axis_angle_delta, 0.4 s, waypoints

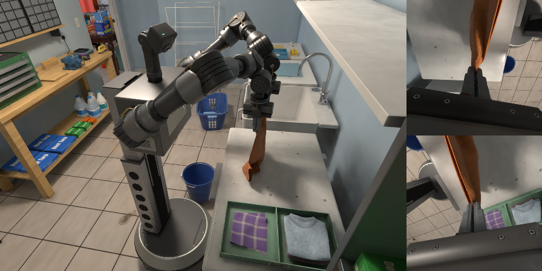R 493 -8 1142, 0 0 -100, 100 -8 0, 3. L 508 198 1144, 0 0 -100, -100 8 0, 4. Base. Camera 556 -858 1713, -27 77 -58, 95 30 -4

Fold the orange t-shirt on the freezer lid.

right position: 0.3 -1.0 5.0; rotation: 0.02 0.00 1.00 5.9; gripper: 0.0
left position: -1.9 -0.6 5.0; rotation: 0.00 0.00 1.00 5.7; gripper: 0.0
base: 0.0 0.0 0.0
